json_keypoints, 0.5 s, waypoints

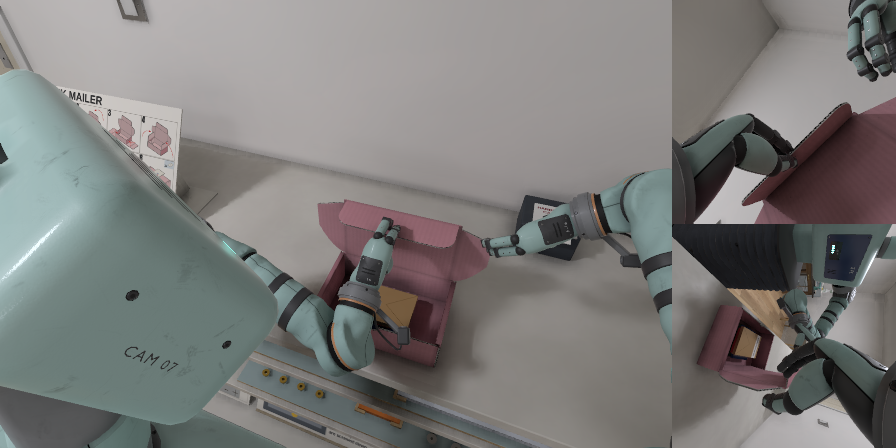R 563 -232 215, 50 50 -71, -71 70 0, 34, tips 13 16 105, 17 63 106, 3 63 105. L 529 -60 208, 98 1 -20, -20 0 -98, 0, tips 13 -35 104, 18 -45 106, 5 -46 104. Base. Camera 20 -184 691, 68 30 -67, 38 -92 -3
{"right": {"points": [503.4, -292.5, 300.1, 582.3, -251.1, 215.3, 543.5, -213.1, 215.1], "thumb": [12.8, 16.0, 104.7], "index": [17.4, 62.7, 105.5], "middle": [3.5, 63.0, 105.4]}, "left": {"points": [411.5, -61.9, 232.5, 527.0, -60.5, 198.7, 531.0, -60.5, 218.3], "thumb": [13.0, -35.0, 104.4], "index": [18.1, -44.9, 105.9], "middle": [4.6, -45.5, 104.4]}, "base": [0.0, 0.0, 0.000]}

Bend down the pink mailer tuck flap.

{"right": {"points": [504.1, -292.5, 299.5, 583.0, -251.0, 214.6, 544.1, -213.0, 214.5], "thumb": [13.0, 16.4, 104.7], "middle": [3.0, 62.8, 105.2]}, "left": {"points": [412.1, -61.8, 216.9, 529.2, -60.4, 188.6, 532.2, -60.4, 208.4], "thumb": [16.8, -60.6, 91.5], "index": [15.6, -24.5, 95.7], "middle": [3.7, -36.8, 100.6]}}
